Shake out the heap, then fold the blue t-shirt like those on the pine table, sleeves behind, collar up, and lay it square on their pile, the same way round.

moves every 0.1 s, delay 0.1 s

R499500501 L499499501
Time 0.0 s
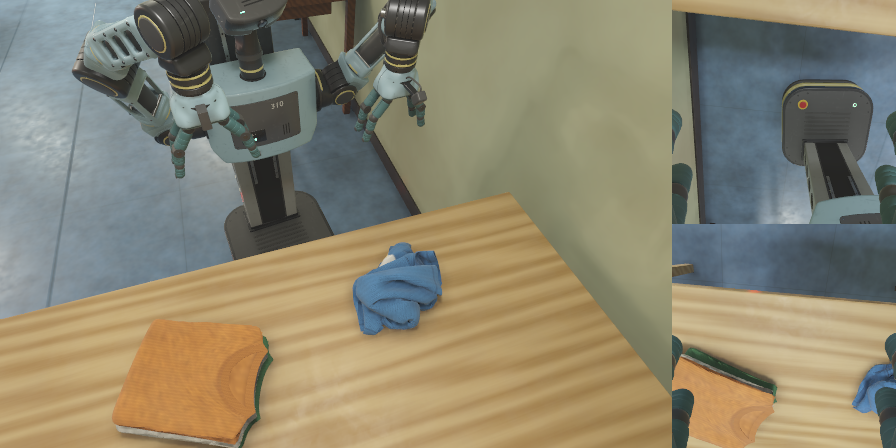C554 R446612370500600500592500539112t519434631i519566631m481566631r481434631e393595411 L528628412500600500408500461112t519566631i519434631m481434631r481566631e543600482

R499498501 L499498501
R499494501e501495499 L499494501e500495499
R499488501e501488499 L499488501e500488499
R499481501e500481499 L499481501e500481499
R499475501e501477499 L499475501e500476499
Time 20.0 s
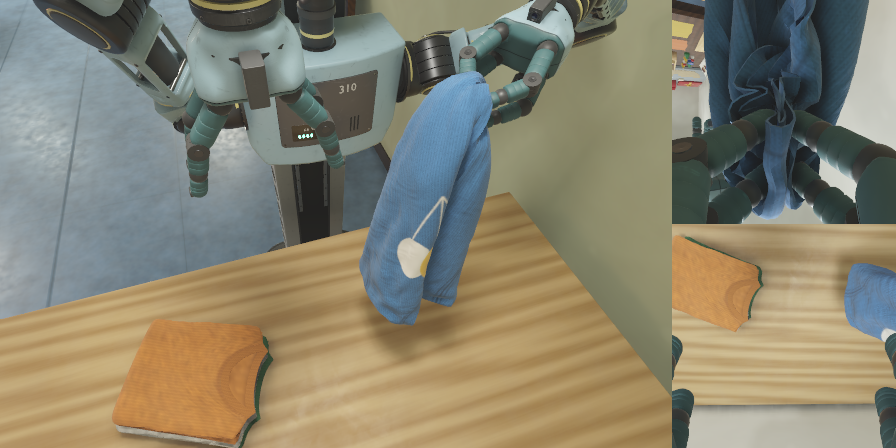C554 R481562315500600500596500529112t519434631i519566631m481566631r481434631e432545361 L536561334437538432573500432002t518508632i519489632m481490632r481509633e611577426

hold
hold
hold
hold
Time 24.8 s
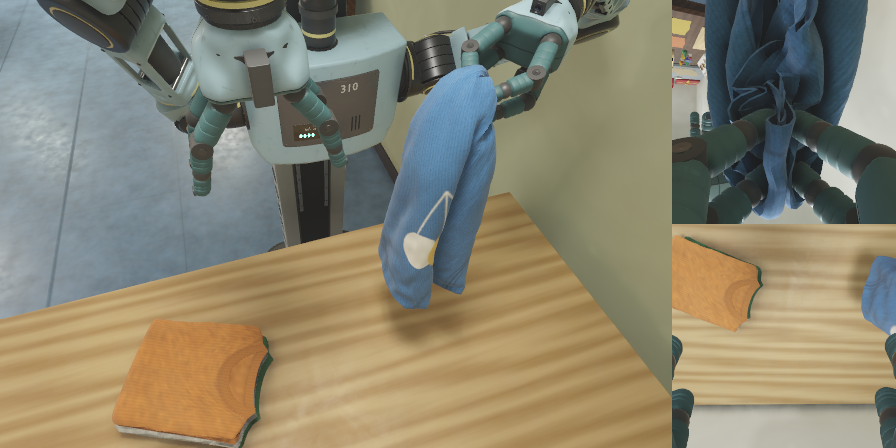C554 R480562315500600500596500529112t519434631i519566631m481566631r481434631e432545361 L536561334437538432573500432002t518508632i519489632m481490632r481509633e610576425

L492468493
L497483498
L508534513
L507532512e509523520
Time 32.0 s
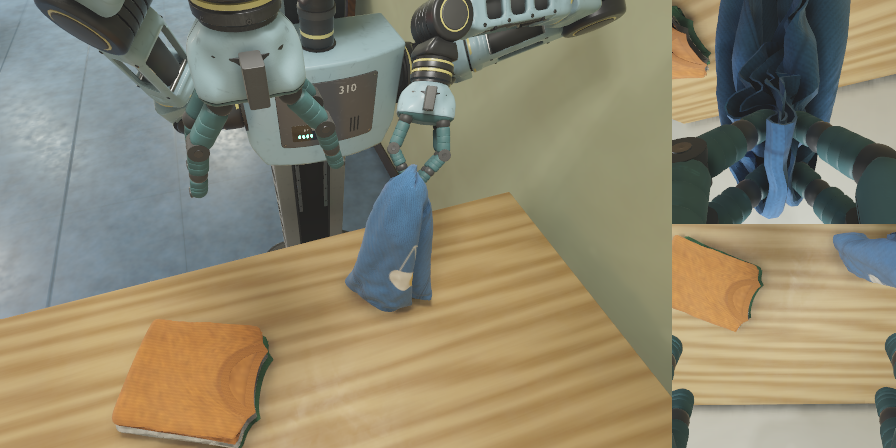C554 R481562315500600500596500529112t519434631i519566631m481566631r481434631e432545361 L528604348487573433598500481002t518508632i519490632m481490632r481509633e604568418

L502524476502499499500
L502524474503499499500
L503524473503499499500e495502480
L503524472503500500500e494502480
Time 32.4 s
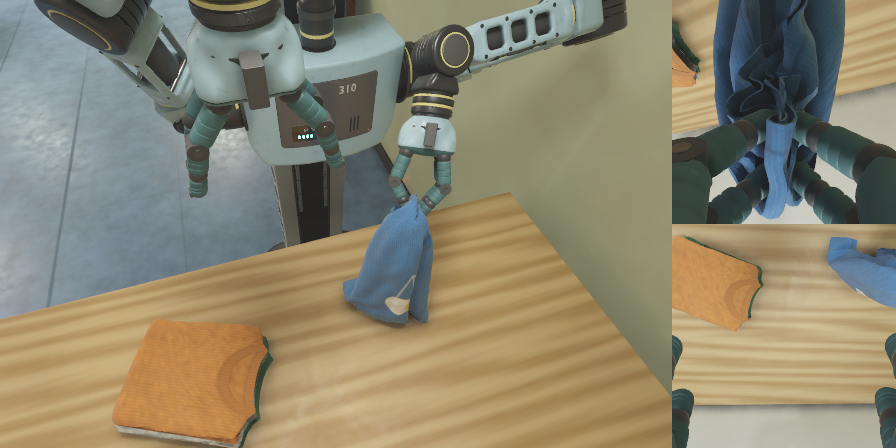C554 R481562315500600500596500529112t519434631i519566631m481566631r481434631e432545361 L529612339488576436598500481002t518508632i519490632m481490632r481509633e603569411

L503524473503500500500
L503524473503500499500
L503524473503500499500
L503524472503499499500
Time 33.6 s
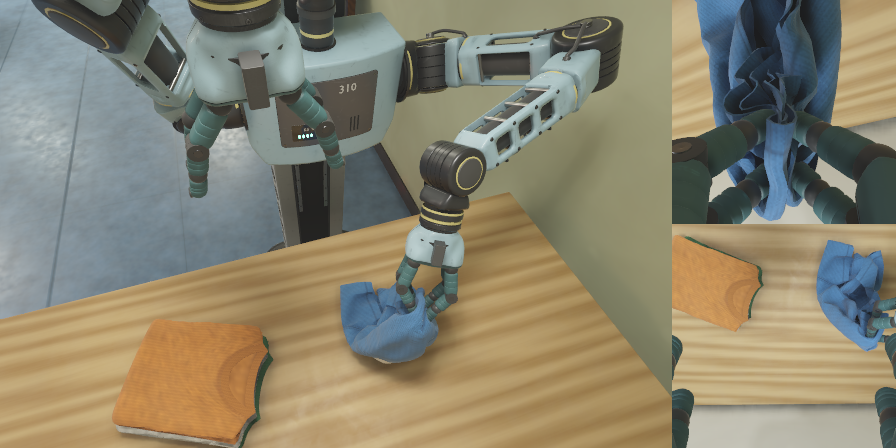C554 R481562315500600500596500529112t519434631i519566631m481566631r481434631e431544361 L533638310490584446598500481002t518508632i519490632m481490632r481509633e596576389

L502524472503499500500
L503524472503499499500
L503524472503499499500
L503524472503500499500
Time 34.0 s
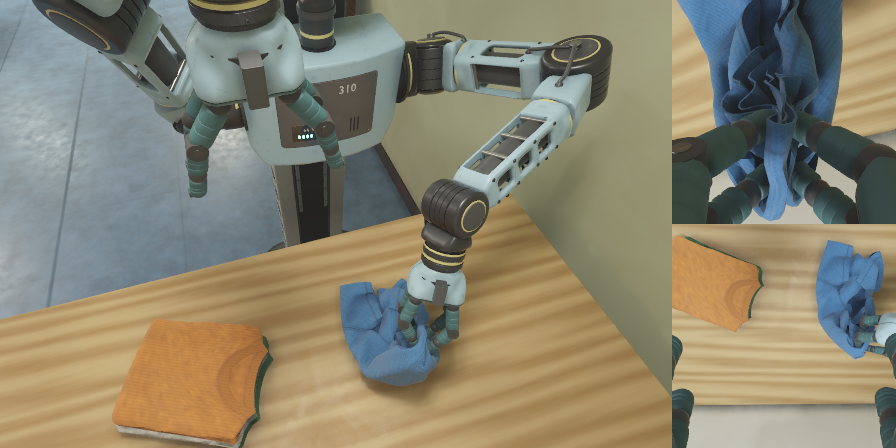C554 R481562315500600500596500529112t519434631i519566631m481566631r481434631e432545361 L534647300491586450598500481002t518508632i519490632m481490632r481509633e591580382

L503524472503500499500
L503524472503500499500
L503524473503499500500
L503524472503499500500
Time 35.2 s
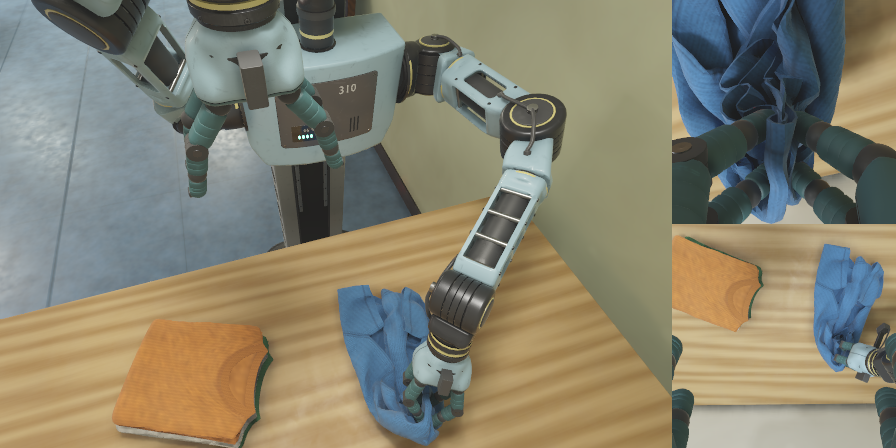C554 R480562315500600500596500529112t519434631i519566631m481566631r481434631e432545361 L536665279492591458598500481002t518508632i519490632m481490632r481509633e576596368

hold
hold
L501499501
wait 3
L500499501
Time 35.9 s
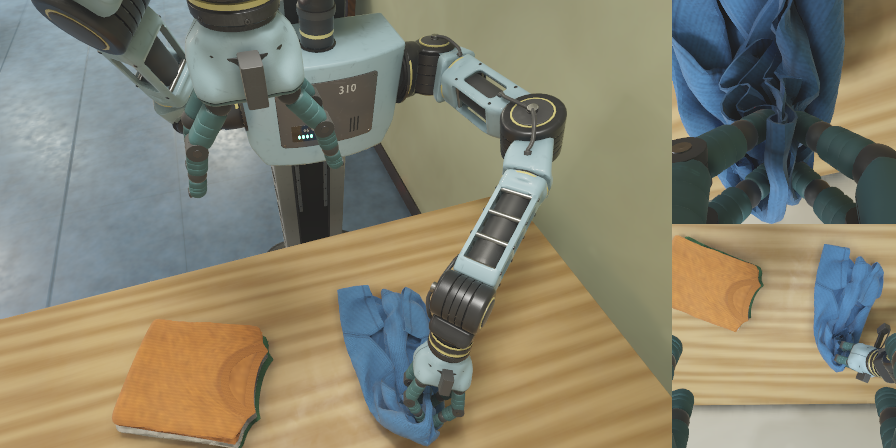C554 R480562315500600500596500529112t519434631i519566631m481566631r481434631e432545361 L536665279492591458598500481002t518508632i519490632m481490632r481509633e576596368

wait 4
L500505499502499500500
L501512496504499499500
L501517494506499499500
L500518493506500498500
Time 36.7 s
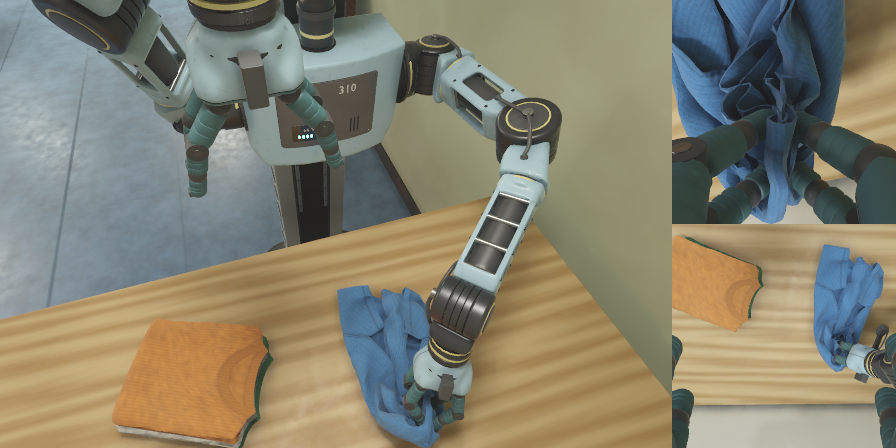C554 R480562315500600500596500529112t519434631i519566631m481566631r481434631e432545361 L536667278493592461598500481002t518508632i519490632m481490632r481509633e575598367

L500518493507500498500
L500517493506500498500t501471481i500542469m500539471r500459468
L500512496504500499500t501483489i500529482m500527483r500472481
L500506499t501509498i500499497m500497497r500502496
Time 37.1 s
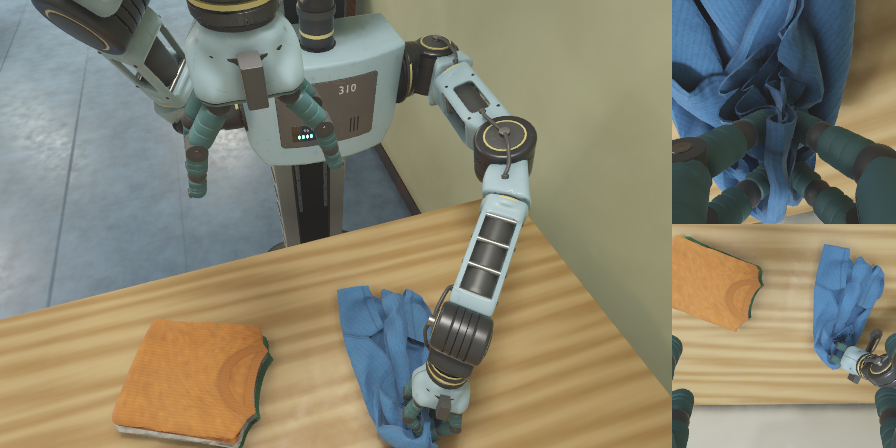C554 R480562315500600500596500529112t519434631i519566631m481566631r481434631e432545361 L537673276494595469598500481002t517508632i519490632m481490632r481509633e567604364

Lt501527499i500475499m500475499r500525498
Lt501529500i500469500m500470500r500530499
Lt501525500i500471500m500471500r500530499
Lt500510500i500486500m500486500r500514500
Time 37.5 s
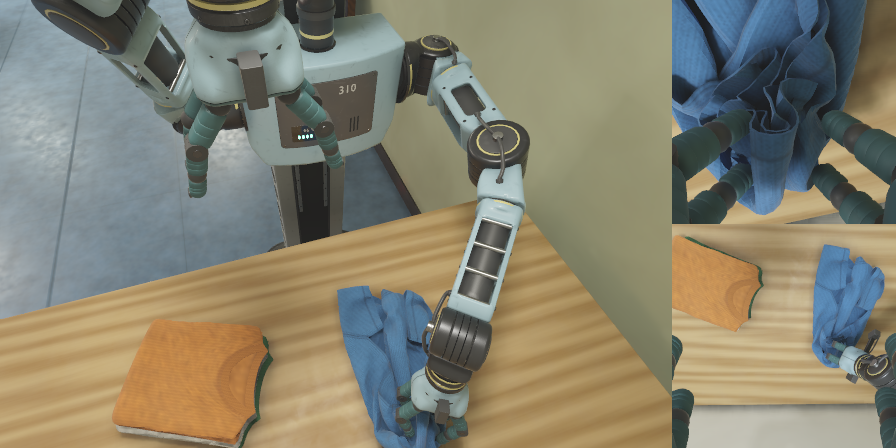C554 R480562315500600500596500529112t519434631i519566631m481566631r481434631e432545361 L537675275494595469598500481048t518533631i519469631m481469631r481531631e565605363

Lt500502500i500496500m500496500r500504500
Lr500499500
Li500501500
Lm500501500
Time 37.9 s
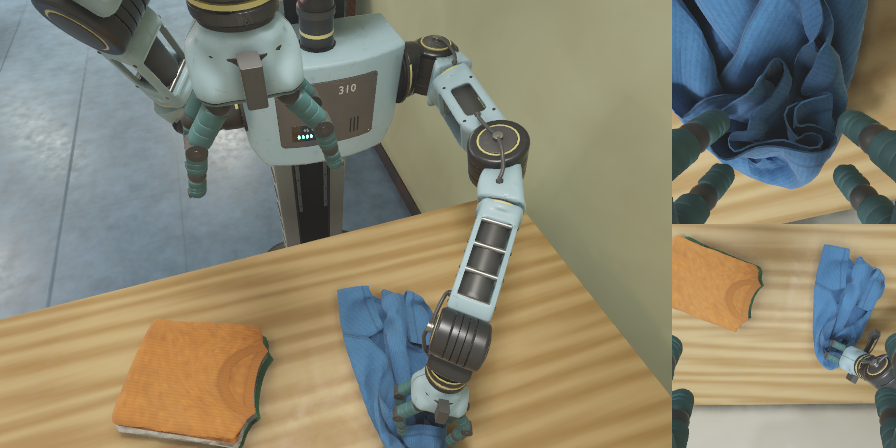C554 R480562315500600500596500529112t519434631i519566631m481566631r481434631e432545361 L537675275494595469598500481061t519539631i519461631m481461631r481539631e565605363

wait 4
L500499502
hold
hold
R501505503500498500500 L501492505501501500500i500499500m500499500
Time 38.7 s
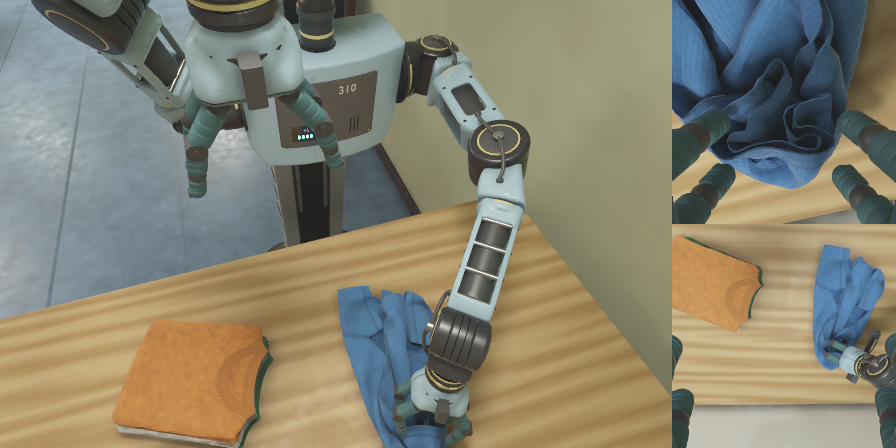C554 R480562315500600500596500529112t519434631i519566631m481566631r481434631e432545361 L537675275494595469598500481061t519539631i519462631m481462631r481538631e565605363

R502510504500495500500t500501500i500499500m500499500r500501500 L502484509503502500500t500501500i500498500r500502500
R502515506500492500500t500504501i500493502m500493502r500507502 L504475513504503499500
R503517507500491500500t500502500i500498500m500498500r500502500 L505470516505504499500t500503500i500498500m500498500r500503500
R503519507500490500500t500504501i500494502m500494502r500506502 L506466516505504498500t500502500i500498500m500498500
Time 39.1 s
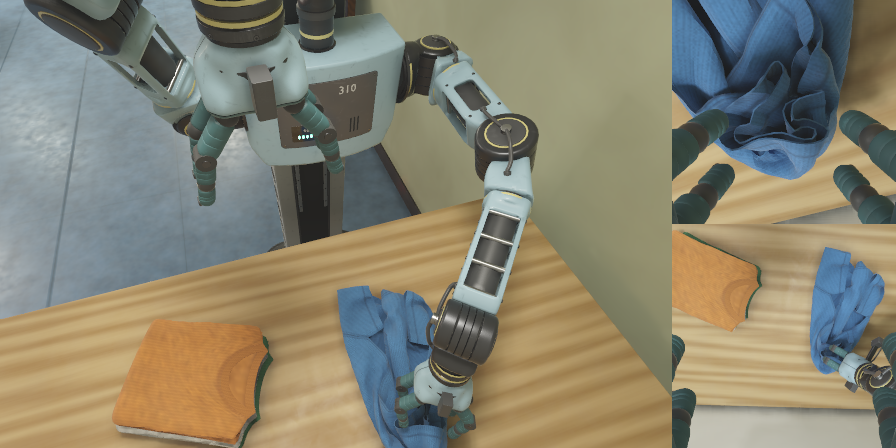C554 R481565316500600500594500534112t519435631i519564632m481564632r481436632e430545361 L537671277494596472598500479062t519539631i519461631m481461631r481539631e567602364

R504520507500490500500t500500499i500502499m500502499r500498499 L505465517506505499500t500503500i500497500m500497500r500502500
R504521507500489500500t500503501i500495501m500495501r500505501 L505465517506505499500i500498500
R503523508500488500500t500501500i500500499m500500499r500500499 L505466517506505499500t500502500i500498500m500497500r500502500
R504525508500487500500t500505501i500494501m500494501r500506501 L504469515505504499500m500498500
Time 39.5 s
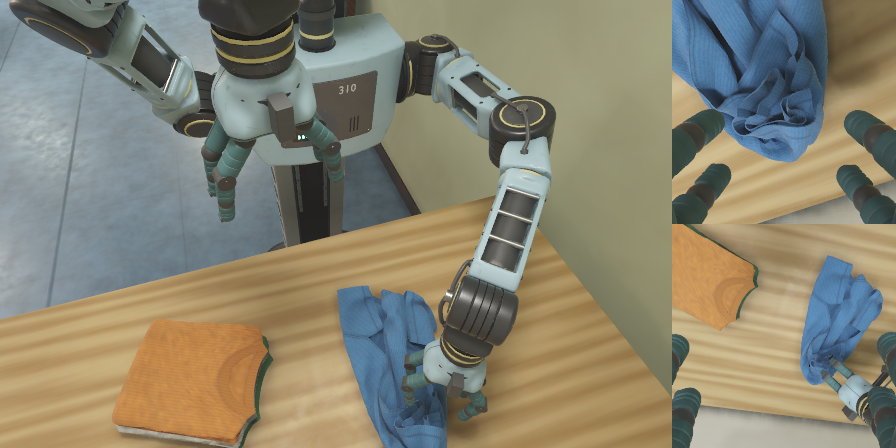C554 R482573318500600500589500546106t519439632i519560632m481560632r481440632e425546360 L539658283494598479596500473068t519542631i519458631m481459631r481541631e571596366

R504526509500487499500t500501499i500500499m500500499r500500499 L504474514504504499500
R504527509500486499500t500504501i500493502m500493502r500507502 L504484514503504499500
R504527509500486500500t500500499i500501499m500501499r500499499 L504492515502506499500
R505529509500485500500t500504501i500494501m500494501r500506501 L505497516502507499500
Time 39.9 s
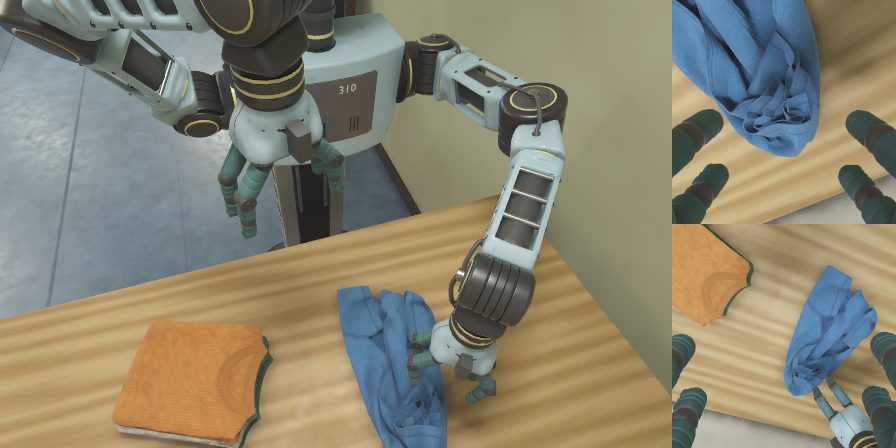C554 R484582320500600500580500560098t519442632i519557633m481557633r481443633e421547359 L541650288495598483595500469069t519543631i519458631m481457631r481543631e574591367

R505530509500485500500t500500499i500501498m500501498r500499498 L506499518502508499500
R505531510500485500500t500505501i500493501m500493501r500507501 L507499520501508499500e515493509
R505530510500485500500t500500499i500501498m500501498r500499498 L507500522501509498500
R505531511500484500500t500504501i500494501m500494501r500506501 L507499524501510498500
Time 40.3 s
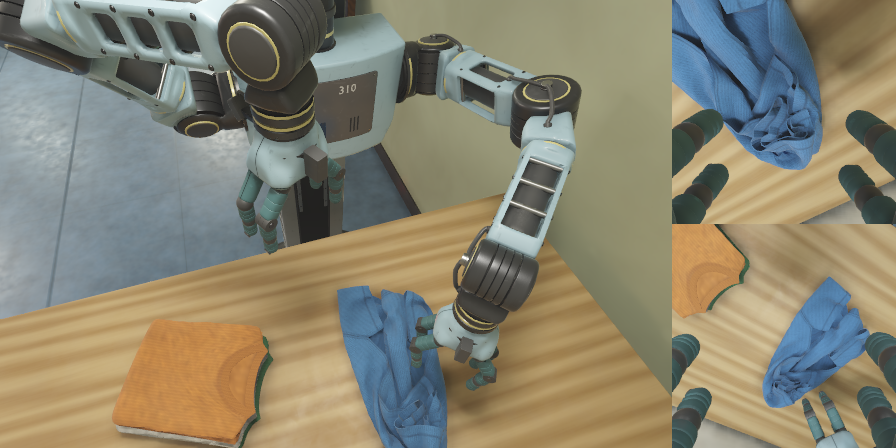C554 R485593323500600500568500573093t519445632i519554632m481554632r481446632e418550357 L543649294494599485592499460069t519543631i519458631m481457631r481543631e579589370

R505531510500484500500t500500499i500502499m500502499r500498499 L508499526502511499500
R505532510500484499500t500504501i500493501m500493501r500507501 L508500527502511499500
R505532510500484499500t500500499i500501499m500501499r500499499 L509500528502512499500
R505532510500483500500t500504500i500493500m500493500r500507500 L509500528502512498500
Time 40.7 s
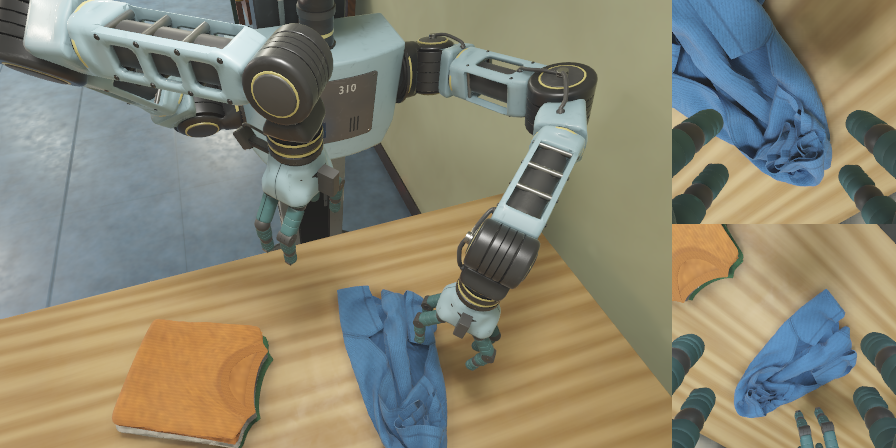C554 R487604326500600500553500585087t519447632i519551632m481551632r481449632e416552354 L545650302494599487586498449069t519543631i519458631m481457631r481543631e586587375

R505532510500483500500t500501499i500502499m500502499r500498499 L509499529503513498500
R505532510500484500500t500504500i500493500m500493500r500507500 L509499530503513498500
R505533510500484500500t500500499i500502499m500502499r500498499 L510500531503513498500
R505532510500484500500t500503500i500495500m500495500r500505500 L510500531502513498500
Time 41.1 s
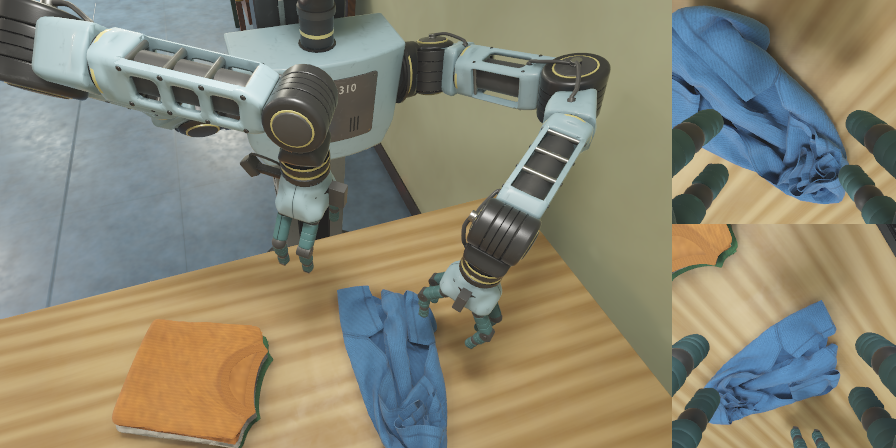C554 R489614329500600500538500593083t519450632i519549632m481549632r481451632e416555351 L548650311495599490578498438069t519543631i519458631m481457631r481543631e592586381

R505532510500484500500t500499499i500502499m500502499r500498499 L510500531502513498500
R505531510500484499500t500503500i500495500m500495500r500505500 L509499531502513498500
R505530510500485499500t500501500i500501500m500501500r500499500 L509499531503513498500
R504530509500485500500i500501500m500501500r500499500 L509499530503513498500
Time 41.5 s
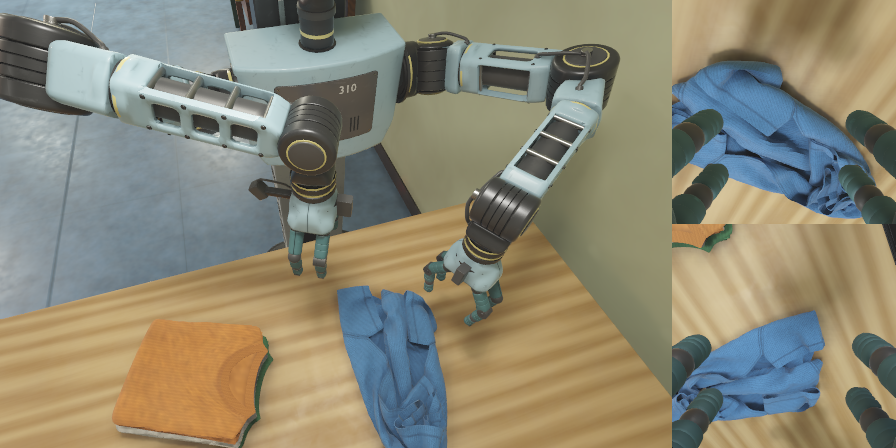C554 R491625332500600500520500598080t519451631i519547631m481547631r481453631e417558347 L551650321496600492567497426069t519543631i519458631m481457631r481543631e598586387

R504529509500485500500t500501500i500500499m500500499r500500499e508506491 L509500530502513498500
R504528509500486500500i500500499m500500499r500500499 L509500529502513498500
R504527509500486499500t500501500i500501500m500501500r500499500 L509500529502512498500
R504525508500487499500t500505500i500494500m500494500r500506500 L508500528503512498500
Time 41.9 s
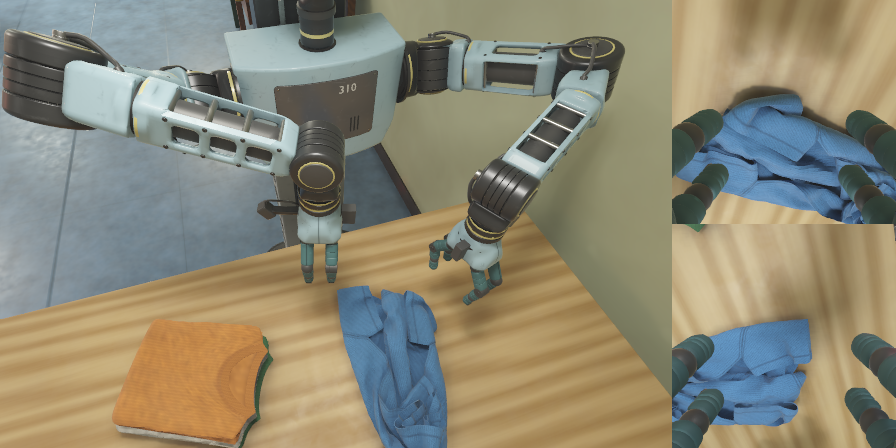C554 R493636335500600500500500600078t519453631i519546631m481546631r481454631e419561344 L555650332497600495553497416069t519543631i519458631m481457631r481543631e603586394

R503525508500487500500t500503500i500498500m500498500r500502500 L507499526502511499500
R503523507500488500500t500504500i500492500m500492500r500508500 L507499525502511499500
R503523507500489500500t500501500i500499500m500499500r500501500 L507499524502510499500
R503521506500490500500i500501500m500501500r500499500 L506500522502509498500
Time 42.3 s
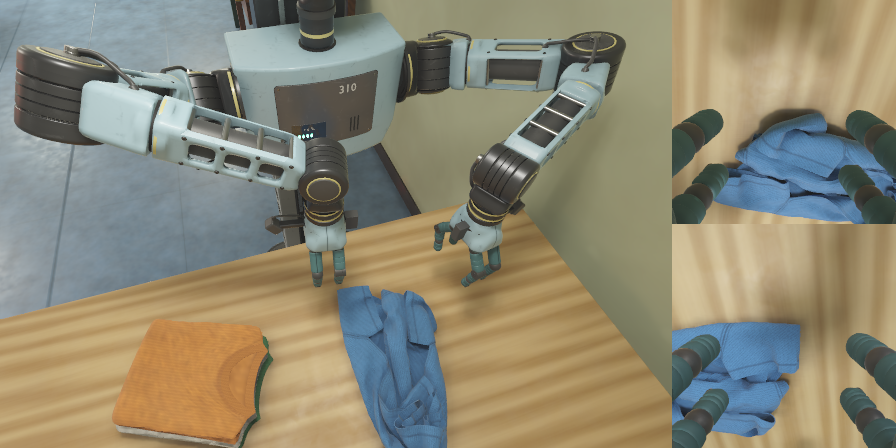C554 R494645337500600500485500599070t519456631i519542631m481542631r481458631e422563341 L558650341498600497542498409069t519543631i519458631m481457631r481543631e607587400

R503519506500490499500i500502500m500502500r500498500 L505500520502509498500
R502517506500491499500i500501500m500501500r500499500 L505500518502508499500
R502515505499492499500 L504499516501507499500
R500510504 L502499511
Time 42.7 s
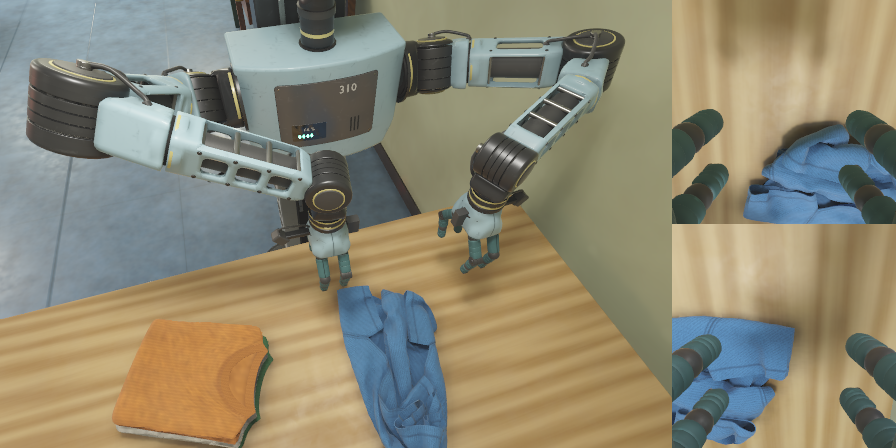C554 R495652339500600500473500596070t519457631i519543631m481543631r481457631e424566339 L560650348500600499532500405069t519543631i519458631m481457631r481543631e610588405

hold
hold
R499500501500500500500
hold
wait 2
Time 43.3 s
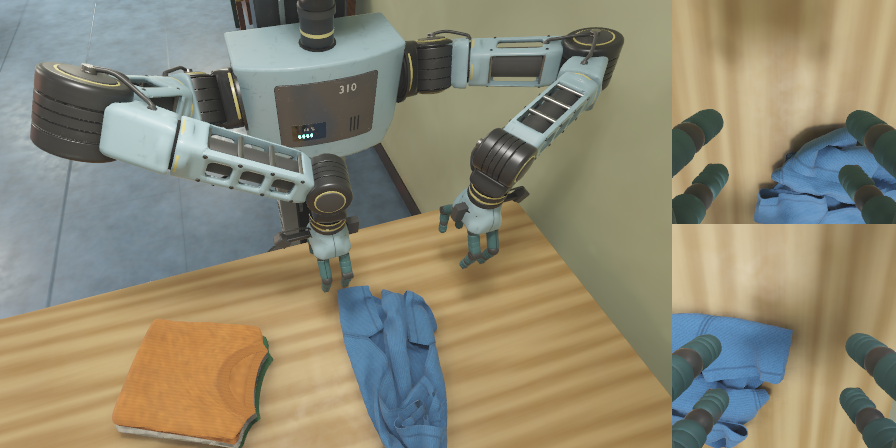C554 R495654340500600500470500596070t519457631i519543631m481543631r481457631e426567338 L560650350500600500530500405069t519543631i519458631m481457631r481543631e611589407

hold
R499499501 L499500500
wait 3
R502503501500500502500t500501500i500499500m500499500r500501500
R505507502499500504500t500505500i500493500m500493500r500507500
R509512502498501507500t500503500i500497500m500497500r500503500
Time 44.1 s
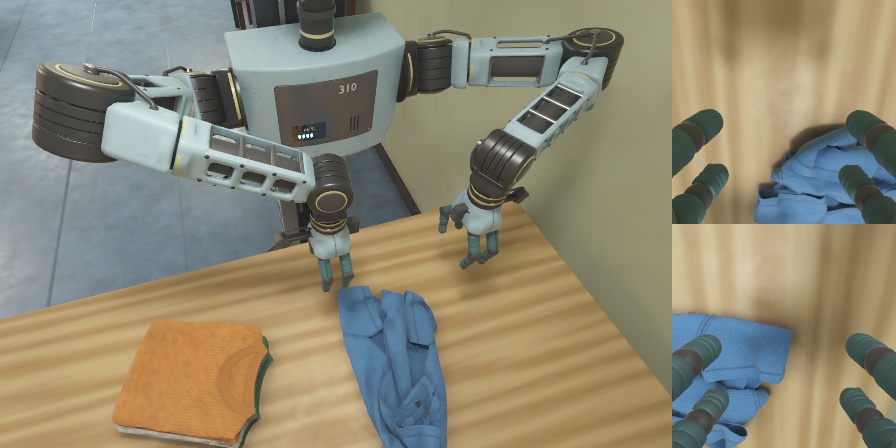C554 R496654340499600500470500596070t519457631i519543631m481543631r481457631e426567338 L560650350500600500530500405069t519543631i519458631m481457631r481543631e611589407

R512515502497501508500t500507500i500489500m500489500r500511500
R514517502497501509500t500501500i500499500m500499500r500501500
R515518502497501509500t500507499i500489499m500489499r500511499
R515519502497501510500t500501500i500501500m500501500r500499500
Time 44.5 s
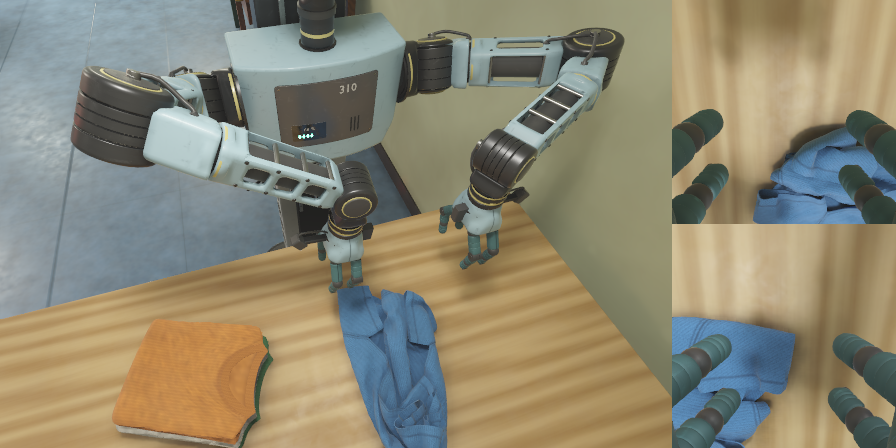C554 R500659340489599497472500596057t519462631i519536631m481536631r481464631e437567337 L560650349500600500530500405069t519543631i519458631m481457631r481543631e611589407

R515520503497501510500i500499500m500499500r500501500
R515521503497501510500t500501500
R516520503496501510500t500501500i500499500m500499500r500501500
R515519502496501509500t500505499i500492499m500492499r500508499
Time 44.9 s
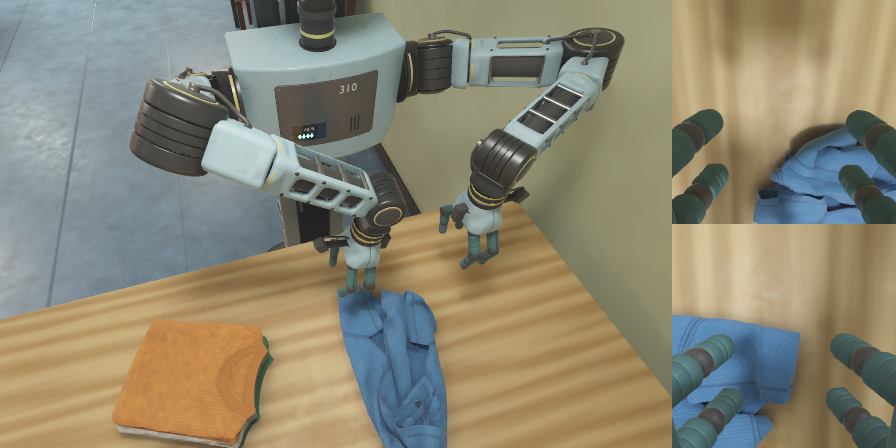C554 R505666341477597494473499596053t519465631i519534631m481534631r481466631e452571337 L560650350500600500530500405069t519543631i519458631m481457631r481543631e611589407

R513517502497500509500t500504500i500497500m500497500r500503500
R511515501497500507500t500507500i500491499m500491499r500509499
R509513501498500506500t500501500i500501500m500501500r500499500
R505512501
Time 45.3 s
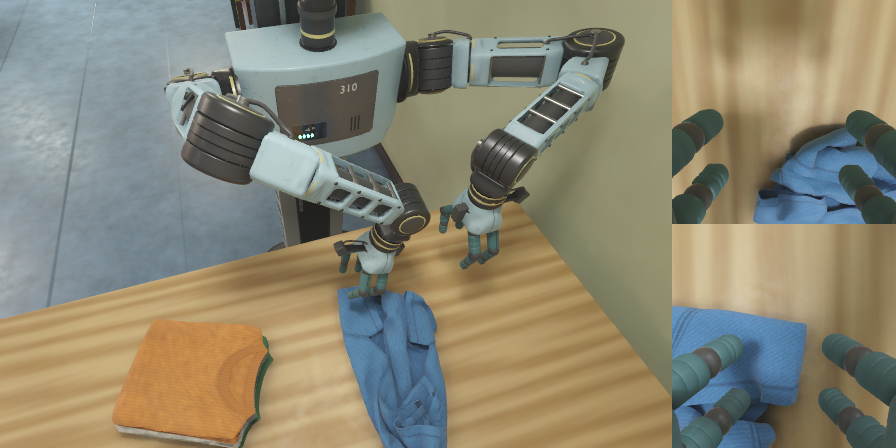C554 R510672341466594491473500596042t519470631i519528631m481528631r481472631e464577339 L560650350500600500530500405069t519543631i519458631m481457631r481543631e611589407

R502511501499500502500t500498500
R500511501e504513497
R499512501e501514495
R499514501
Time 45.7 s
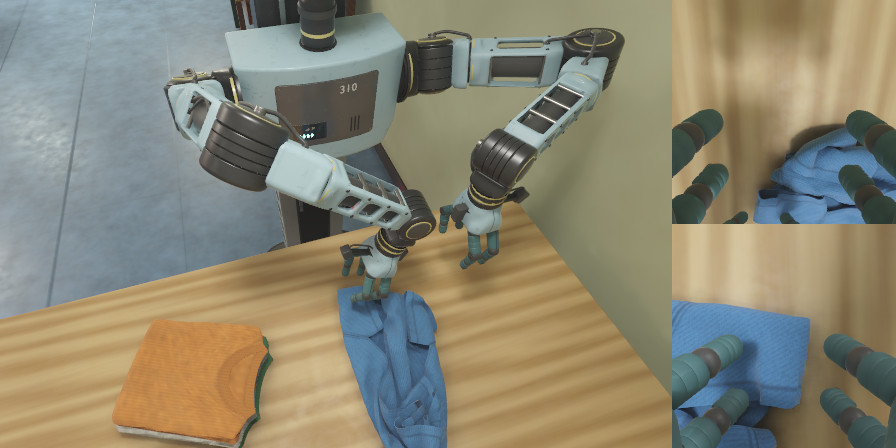C554 R511676341464593490473500596045t519469631i519530631m481530631r481470631e468581340 L560650350500600500530500405069t519543631i519458631m481457631r481543631e611589407

R499515501
R499513501
R499511501e500512496
hold
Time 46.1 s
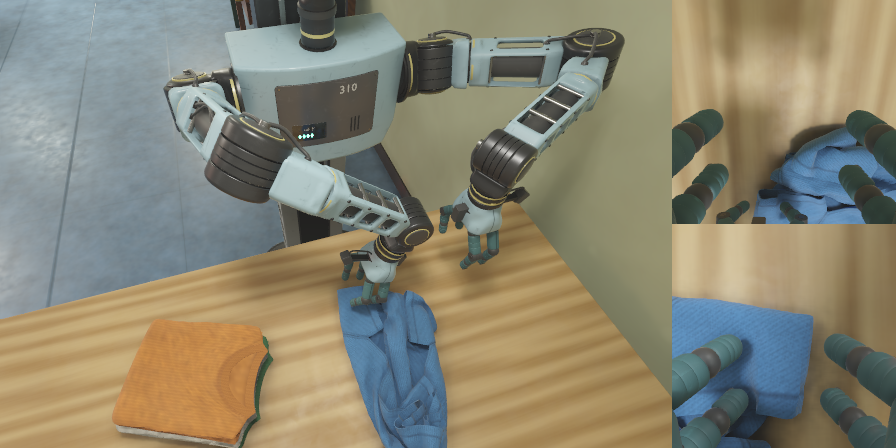C554 R511681341464593490473500596046t519469631i519531631m481531631r481469631e469585339 L560650350500600500530500405069t519543631i519458631m481457631r481543631e611589407

hold
hold
R499500500
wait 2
R499502501t500502500i500497500m500497500r500503500
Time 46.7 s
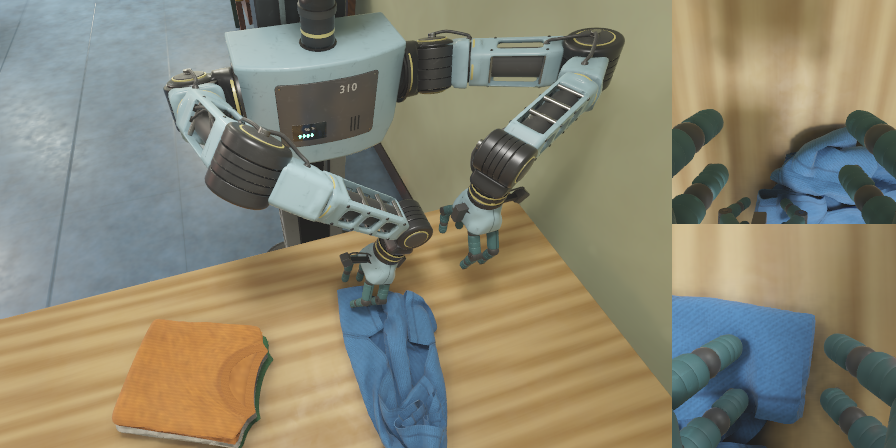C554 R511682341464593490473500596046t519469631i519531631m481531631r481469631e469587338 L560650350500600500530500405069t519543631i519458631m481457631r481543631e611589407

R499505501t500507499i500490498m500490498r500510498
Rt500504500i500496500m500496500r500504500
Rt500504501i500496501m500496501r500504501
Rt500503501i500497501m500497501r500503501
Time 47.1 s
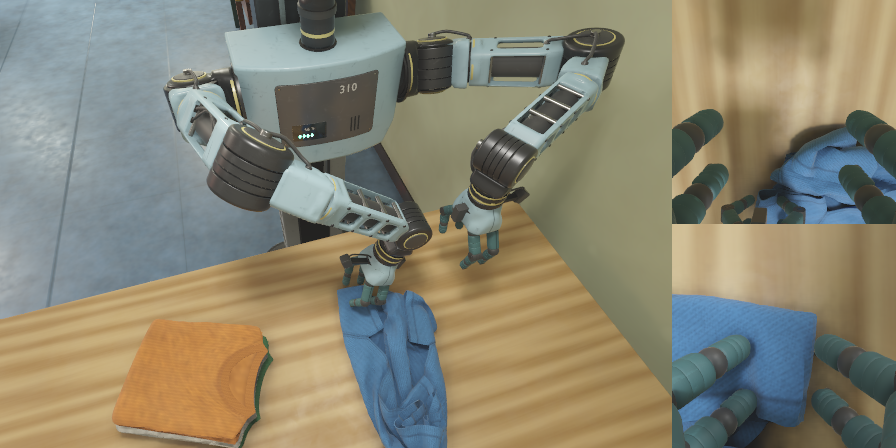C554 R511684341464593490473500596035t519474630i519525630m481525630r481475630e469588338 L560650350500600500530500405069t519543631i519458631m481457631r481543631e611589407

Rt500504501
Rt500505500i500495500m500495500r500505500
Rt500506500i500495500m500495500r500505500
Rt500506499
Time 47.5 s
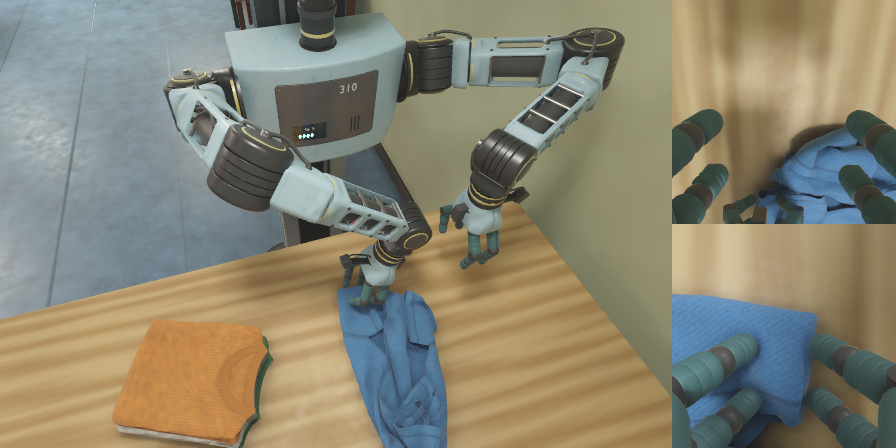C554 R511684341464593490473500596027t519478631i519521631m481521631r481479631e469588338 L560650350500600500530500405069t519543631i519458631m481457631r481543631e611588407

Rt500506500i500495500m500495500r500505500
Rt500505500i500495500m500495500r500505500
Rt500505500
Rt500505500i500495500m500495500r500505500
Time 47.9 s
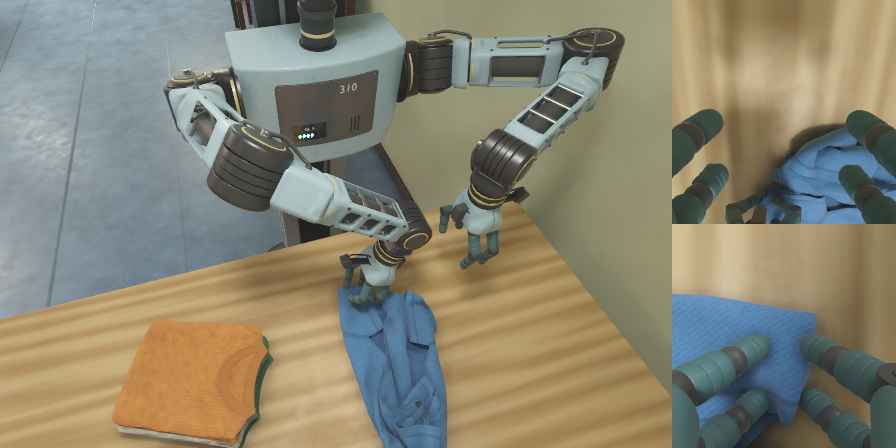C554 R511684341464593490473500596015t519485631i519516631m481516631r481484631e469588338 L560650350500600500530500405069t519543631i519458631m481457631r481543631e611588407

Rt500505500i500495500m500495500r500505500
Rt500505500r500505500
Rt500505500i500495500m500495500r500505500
Rt500505500i500495500m500495500r500505500
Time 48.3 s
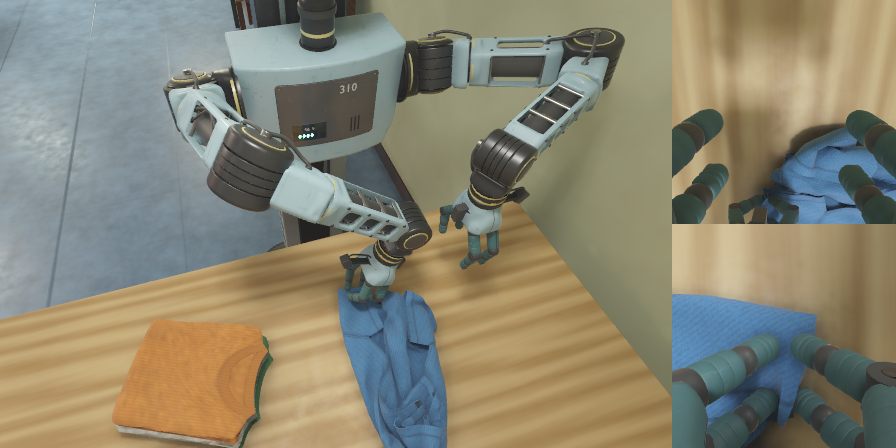C554 R511684341464593490473500596005t519490631i519512631m481512631r481488631e469588338 L560650350500600500530500405069t519543631i519458631m481457631r481543631e611588407

Rt500505500m500495500r500505500
Rt500505500i500495500m500495500r500505500
Rt500506500i500495500m500494500r500506500
Ri500494499m500493499r500507499
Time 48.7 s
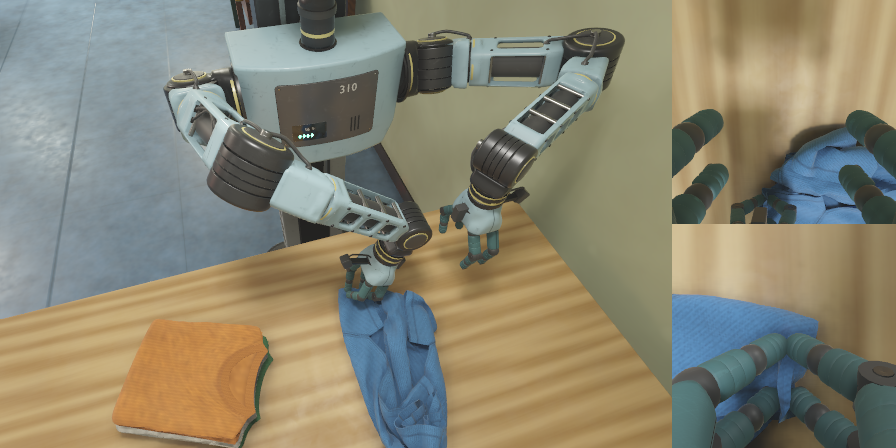C554 R511684341464593490473500596000t519495632i519508632m481509632r481491632e469588338 L560650350500600500530500405069t519543631i519458631m481457631r481543631e611588407

Ri500492499m500492499r500509499
Rt500508496i500489495m500489495r500512495
Rt500518489i500473485m500473484r500528484
Rt500527482i500461471m500460470r500540470
Rt500529479i500458466m500457465r500543465
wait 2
R493495499501500496500 Lt500498500i500504500m500504500r500496500
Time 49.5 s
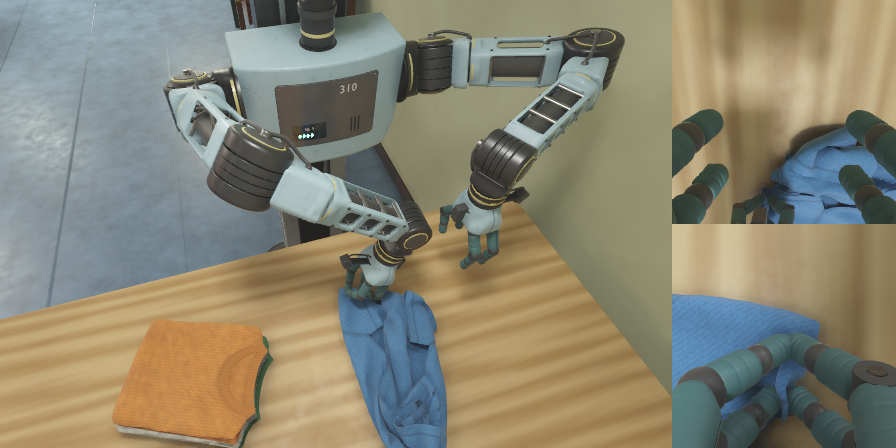C554 R511684341464593490473500596000t519499631i519508633m481508633r481492633e469588338 L560650350500600500530500405069t519543631i519458631m481457631r481543631e611588407

R488491498502500492500 Lt500494500i500510500m500510500r500489500
R484487498503499488500 Lt500496500i500506500m500506500r500494500
R483486498504499487500 Lt500489499i500515498m500515498r500484498
R484486498504499487500m500457465r500543465 Lt500499500i500498500m500499500r500502500
